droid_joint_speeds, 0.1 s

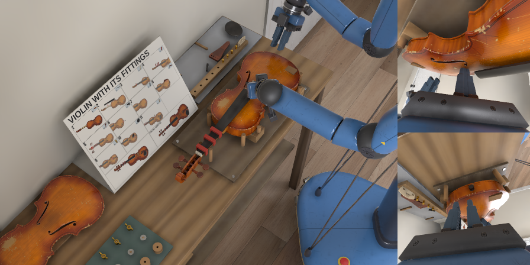R joints 48 -3 106 33 -106 -86, 373 -368 963, 32 43 -85, -74 67 6, 19. L joints -35 12 80 36 -62 -55, 455 -193 956, 11 -71 -70, 99 15 0, 0. Torso joints 820. Base. Camera 614 980 2378, 2 -57 -82, -100 0 -2

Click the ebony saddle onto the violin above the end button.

[-0.76, 0.33, -0.26, -0.60, 0.64, 1.38, 0.57, -0.01, -0.01, 0.01, -0.01, 0.00, 0.01, 1.00, 0.000, 0.000, 0.000, 0.00]
